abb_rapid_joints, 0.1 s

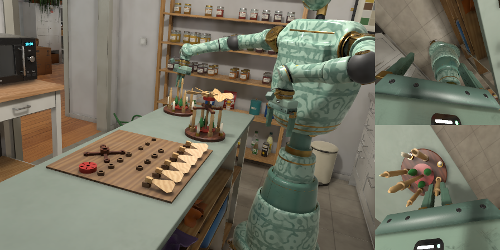R joints 38 81 -50 57 123 -78 -29, 373 -683 150, 19 7 -98, 35 -94 0, 15. L joints 86 45 -107 134 98 -93 119, 298 163 160, -1 0 -100, 0 -100 0, 110. Torso joints 419. Base. Camera 1104 1060 504, -40 -86 -30, -91 39 10
T_ROB_R: MoveAbsJ [38.4,81.1,-49.5,57.3,123.3,-78.0,-28.9], vmax, fine, tool0;
T_ROB_R: g_MoveTo 15.1;
T_ROB_L: MoveAbsJ [85.6,45.2,-106.8,133.7,98.4,-93.4,119.4], vmax, fine, tool0;
T_ROB_L: g_MoveTo 110.0;
Set_torso [419.1];
Set_base [0.0,0.0,0.0];

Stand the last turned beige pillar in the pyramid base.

T_ROB_R: MoveAbsJ [37.6,80.4,-49.7,56.6,122.8,-76.5,-30.1], vmax, fine, tool0;
T_ROB_R: g_MoveTo 12.2;
